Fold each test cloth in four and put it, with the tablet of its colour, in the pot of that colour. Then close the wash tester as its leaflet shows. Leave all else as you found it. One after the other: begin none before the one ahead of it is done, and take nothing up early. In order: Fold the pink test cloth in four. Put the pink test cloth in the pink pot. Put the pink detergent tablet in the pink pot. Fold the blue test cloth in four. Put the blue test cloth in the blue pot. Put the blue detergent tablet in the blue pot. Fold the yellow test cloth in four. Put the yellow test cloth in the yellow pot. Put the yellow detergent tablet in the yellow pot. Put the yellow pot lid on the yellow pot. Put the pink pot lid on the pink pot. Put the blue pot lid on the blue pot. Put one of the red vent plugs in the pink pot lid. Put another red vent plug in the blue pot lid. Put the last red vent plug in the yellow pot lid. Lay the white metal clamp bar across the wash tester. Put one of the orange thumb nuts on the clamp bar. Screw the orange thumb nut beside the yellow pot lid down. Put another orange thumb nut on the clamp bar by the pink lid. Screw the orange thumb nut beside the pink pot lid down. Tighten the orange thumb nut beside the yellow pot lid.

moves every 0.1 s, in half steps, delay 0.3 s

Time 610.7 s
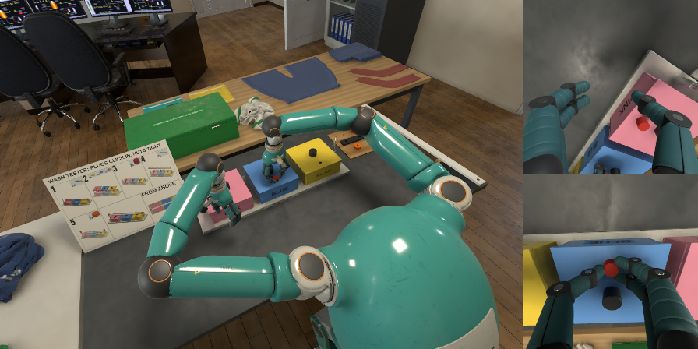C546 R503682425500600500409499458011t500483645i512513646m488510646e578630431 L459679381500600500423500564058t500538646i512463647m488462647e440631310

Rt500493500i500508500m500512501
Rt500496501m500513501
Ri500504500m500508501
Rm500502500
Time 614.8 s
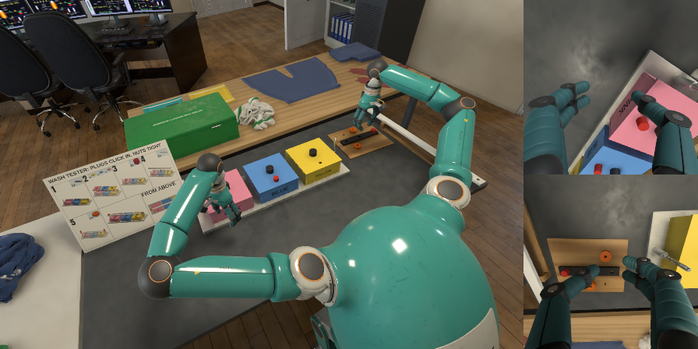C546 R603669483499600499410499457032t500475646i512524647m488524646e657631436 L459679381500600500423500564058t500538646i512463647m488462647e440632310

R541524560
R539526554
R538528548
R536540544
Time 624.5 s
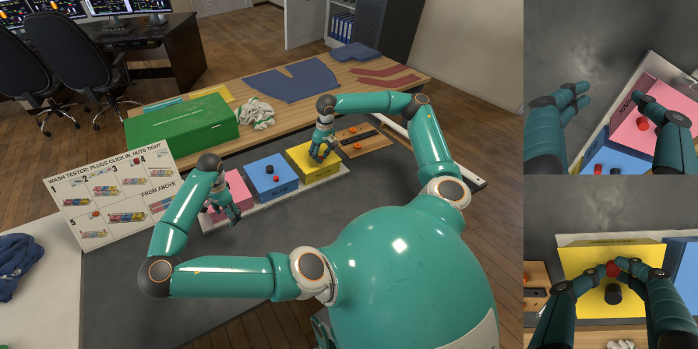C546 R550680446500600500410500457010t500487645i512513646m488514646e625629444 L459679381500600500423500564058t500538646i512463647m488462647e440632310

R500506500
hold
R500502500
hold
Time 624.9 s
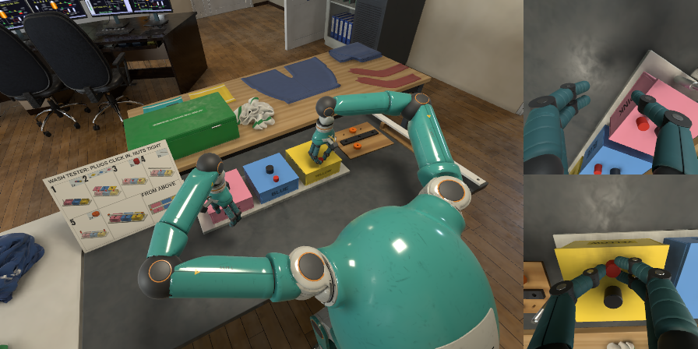C546 R550681446500600500410500457010t500486645i512513646m488514646e625629444 L459679381500600500423500564058t500538646i512463647m488462647e440632310

R500502500
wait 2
R500506500t500527485i500478489m500476488
R500510500t500531481i500475487m500473485
R500512500i500474487
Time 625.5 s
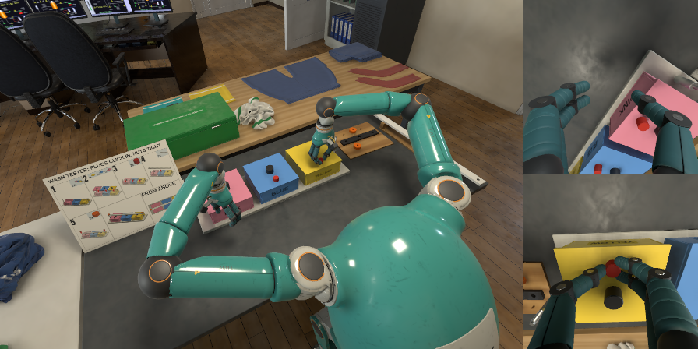C546 R550681446500600500410500457010t500486645i512513646m488514646e625630444 L459679381500600500423500564058t500538646i512463647m488462647e440632310

R500516500m500473485
R500520500
R500524500
R500528500t500533480m500475488
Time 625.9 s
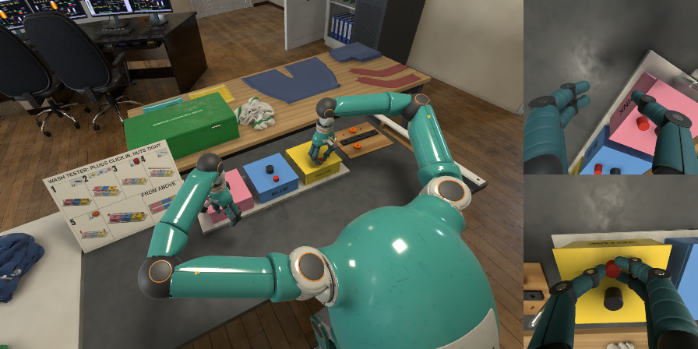C546 R550682446499600500410499457009t500487645i512513646m488513645e625630444 L459679381500600500423500564058t500538646i512463647m488462647e440632310

R502528500
R502530500
R500532500
hold
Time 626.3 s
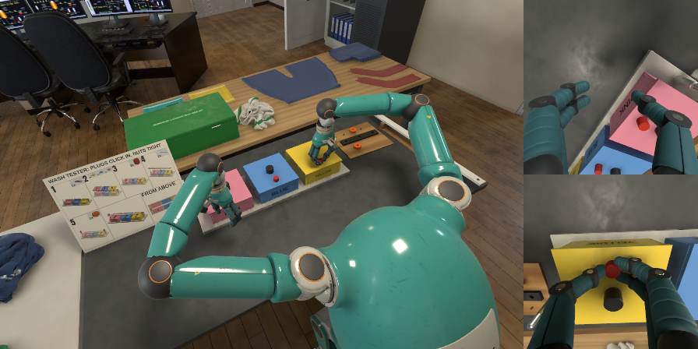C546 R550682446498600500409499458009t500487644i512513645m488513645e626630445 L459679381500600500423500564058t500538646i512463647m488462647e440632310

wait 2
R502526500
R500518500
R500510500
R500504500
R500500500
R500496500
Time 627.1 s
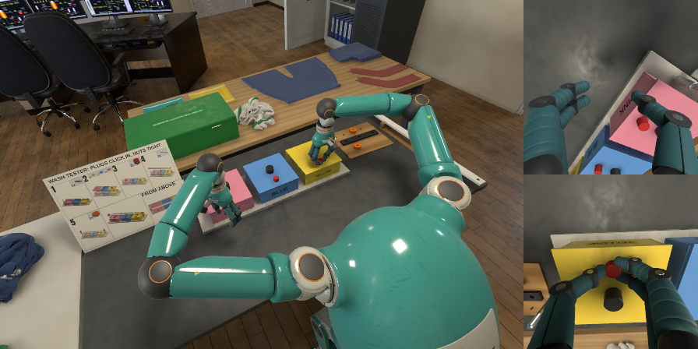C546 R550682446499600500409499458009t500487644i512513646m488513645e625630445 L459679381500600500423500564058t500538646i512463647m488462647e440632310

R500494500
R500490500
hold
hold
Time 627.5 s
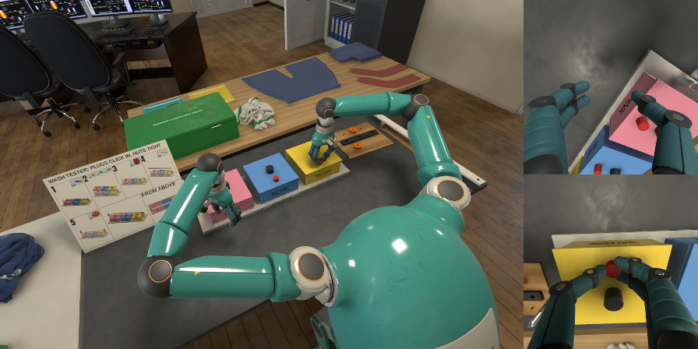C546 R550682446500600500410499457010t500487644i512513646m488514646e625630445 L459679381500600500423500564058t500538646i512463647m488462647e440632310

hold
R500502500
R500506500
R500508500
R500506500
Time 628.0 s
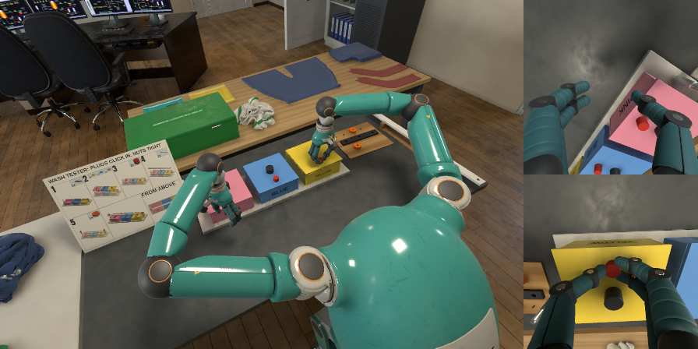C546 R550681446500600500410500457010t500487644i512513646m488514646e625630444 L459679381500600500423500564058t500538646i512463647m488462647e440632310

R500504500
hold
R500502500
Rt500525486i500480490m500480491
R500500500t500509496i500493497m500493497
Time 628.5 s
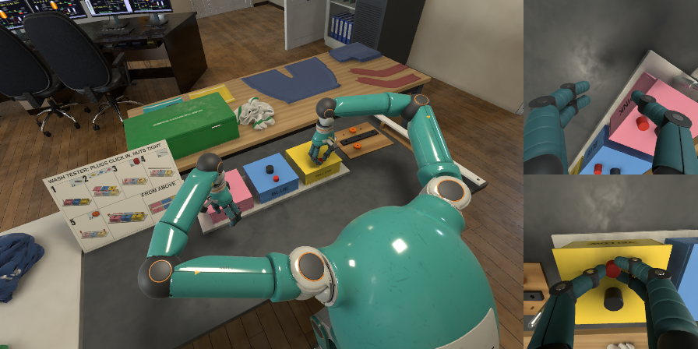C546 R550682446499600500410499457010t500487644i512513646m488514646e625631445 L459679381500600500423500564058t500538646i512463647m488462647e440632310

Rt500499500i500501500m500501500
Rt500498500i500502500m500502500
Rt500497500i500503500m500503500
Rt500497500i500504500m500504500
Rt500493500i500508500m500507500
Ri500508500m500507500
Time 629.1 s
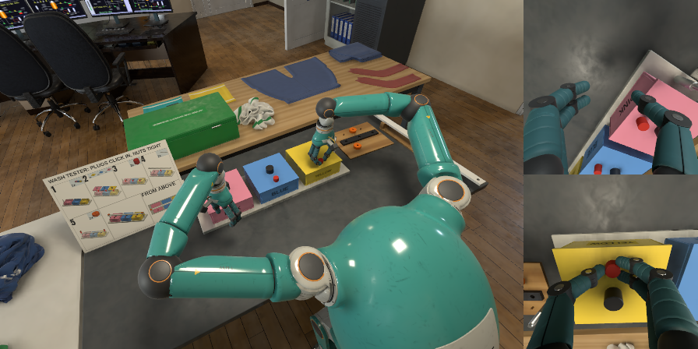C546 R550682446500600500410500457016t500483645i512516646m488517646e625631445 L459679381500600500423500564058t500538646i512463647m488462647e440632310

Ri500504500m500504500
hold
hold
Rm500500501
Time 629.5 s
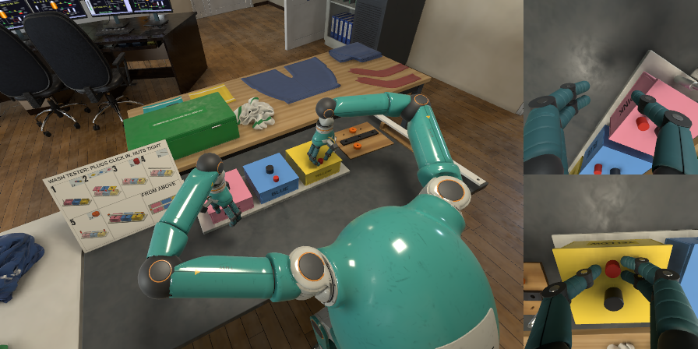C546 R550682446500600500410500457030t500476645i512523646m488524647e625631445 L459679381500600500423500564058t500538646i512463647m488462647e440632310

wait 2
R500494500t500499501i500501501
R500486500t500497501i500502501m500502500
R500474500i500502500
R500466500t500496500i500503500m500503500e496476492
R504462498e502478492
R510464498i500503500m500503500e508486494
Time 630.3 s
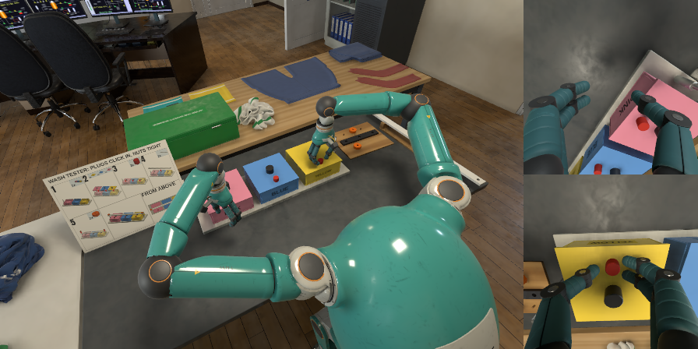C546 R550679446500600500410500457033t500474646i512525647m488525647e625629444 L459679381500600500423500564058t500538646i512463647m488462647e440632310

R510474498e506490496
R508482500
R504492500
hold
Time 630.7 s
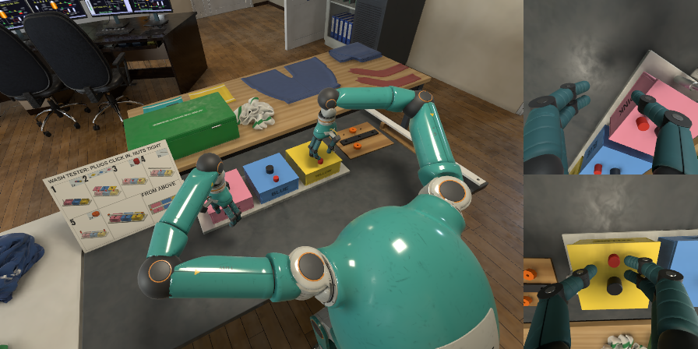C546 R552672446500600500410500457039t500471646i512528647m488528647e626626443 L459679381500600500423500564058t500538646i512463647m488462647e440631310

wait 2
B500501500
B500505500
B500511500
B500519500
